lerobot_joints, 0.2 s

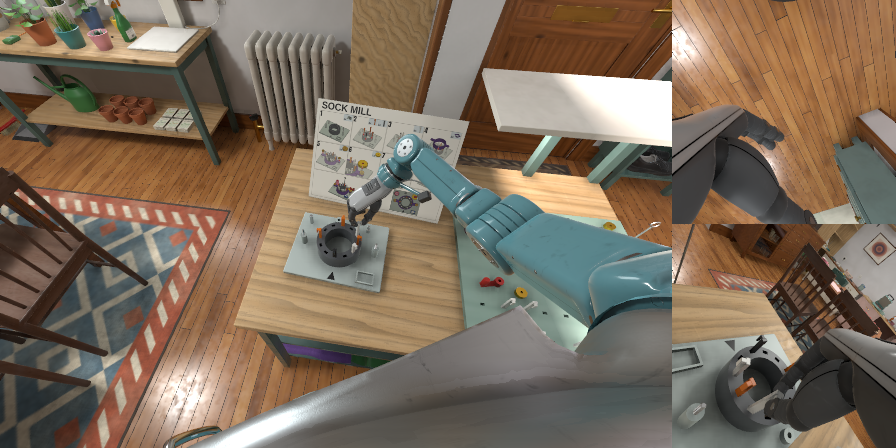R joints 40 23 -24 49 74 -80 -92, 493 -245 896, 1 6 -100, 7 100 6, 0, tips 16 37 124, 16 60 125, 7 45 62. L joints -45 15 -1 66 2 -56 -1, -258 381 718, -95 20 -25, -27 -9 96, 96, tips 15 12 123, 21 -106 124, 4 -106 125. Torso joints 457. Base. Head -21 54. Camera 96 -26 1505, 55 -21 -81, -36 -93 0
{"right_j1.pos": 39.9, "right_j2.pos": 23.5, "right_j3.pos": -23.7, "right_j4.pos": 48.6, "right_j5.pos": 73.7, "right_j6.pos": -79.8, "right_j7.pos": -92.2, "right_grip.pos": 0, "right_thumb_x.pos": 15.5, "right_thumb_y.pos": 37.2, "right_thumb_z.pos": 124.3, "right_index_x.pos": 15.7, "right_index_y.pos": 59.5, "right_index_z.pos": 125.1, "right_middle_x.pos": 6.9, "right_middle_y.pos": 44.9, "right_middle_z.pos": 62.3, "left_j1.pos": -45.3, "left_j2.pos": 14.6, "left_j3.pos": -1.1, "left_j4.pos": 65.9, "left_j5.pos": 2.0, "left_j6.pos": -56.2, "left_j7.pos": -0.5, "left_grip.pos": 100, "left_thumb_x.pos": 15.2, "left_thumb_y.pos": 12.0, "left_thumb_z.pos": 123.1, "left_index_x.pos": 21.2, "left_index_y.pos": -105.7, "left_index_z.pos": 124.2, "left_middle_x.pos": 4.1, "left_middle_y.pos": -106.2, "left_middle_z.pos": 125.3, "t1.pos": 457.4, "forward.pos": 0.0, "left.pos": 0.0, "turn_left.pos": 0.0, "pan.pos": -20.9, "tilt.pos": 54.0}

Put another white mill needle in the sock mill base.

{"right_j1.pos": 40.2, "right_j2.pos": 23.0, "right_j3.pos": -23.8, "right_j4.pos": 46.9, "right_j5.pos": 73.6, "right_j6.pos": -79.2, "right_j7.pos": -93.4, "right_grip.pos": 0, "right_thumb_x.pos": 16.3, "right_thumb_y.pos": 49.7, "right_thumb_z.pos": 120.2, "right_index_x.pos": 17.7, "right_index_y.pos": 47.3, "right_index_z.pos": 121.0, "right_middle_x.pos": 6.9, "right_middle_y.pos": 44.9, "right_middle_z.pos": 62.2, "left_j1.pos": -45.3, "left_j2.pos": 14.6, "left_j3.pos": -1.1, "left_j4.pos": 65.9, "left_j5.pos": 2.0, "left_j6.pos": -56.2, "left_j7.pos": -0.5, "left_grip.pos": 100, "left_thumb_x.pos": 15.2, "left_thumb_y.pos": 12.0, "left_thumb_z.pos": 123.1, "left_index_x.pos": 21.2, "left_index_y.pos": -105.7, "left_index_z.pos": 124.2, "left_middle_x.pos": 4.1, "left_middle_y.pos": -106.2, "left_middle_z.pos": 125.3, "t1.pos": 457.4, "forward.pos": 0.0, "left.pos": 0.0, "turn_left.pos": 0.0, "pan.pos": -20.8, "tilt.pos": 54.0}
